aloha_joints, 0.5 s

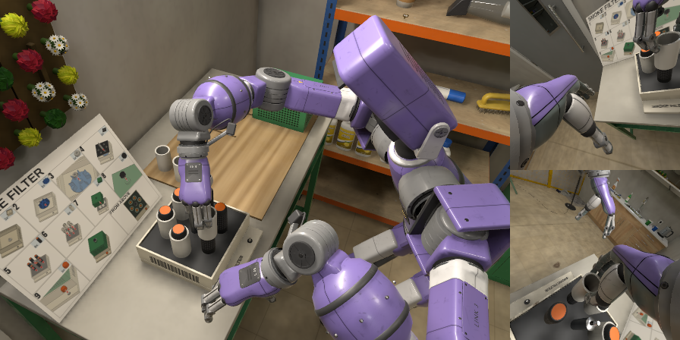R joints 129 17 -79 67 114 -76 -35, 565 46 208, -3 0 -100, 7 100 0, 37, tips 16 19 124, 24 72 125, 7 71 125, -10 43 56. L joints 122 68 -67 120 73 -87 50, 504 253 202, 0 0 -100, -100 0 0, 96, tips 15 12 123, 21 -106 124, 4 -106 125, -13 -107 122. Torso joints 365. Base. Camera 536 566 882, -11 -69 -72, -99 11 4
[2.131, 1.179, -1.171, 2.093, 1.280, -1.522, 0.875, 1.00, 0.015, 0.012, 0.123, 0.021, -0.106, 0.124, 0.004, -0.106, 0.125, -0.013, -0.107, 0.122, 2.254, 0.295, -1.378, 1.165, 1.990, -1.318, -0.604, 0.39, 0.016, 0.019, 0.124, 0.024, 0.072, 0.125, 0.007, 0.071, 0.125, -0.010, 0.043, 0.056, 0.365, 0.000, 0.000, 0.000]

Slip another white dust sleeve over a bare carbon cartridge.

[2.131, 1.179, -1.171, 2.095, 1.280, -1.522, 0.876, 1.00, 0.015, 0.012, 0.123, 0.021, -0.106, 0.124, 0.004, -0.106, 0.125, -0.013, -0.107, 0.122, 2.165, 0.330, -1.425, 1.244, 1.948, -1.216, -0.615, 0.23, 0.017, 0.038, 0.120, 0.022, 0.061, 0.123, 0.007, 0.064, 0.123, -0.010, 0.042, 0.056, 0.365, 0.000, 0.000, 0.000]
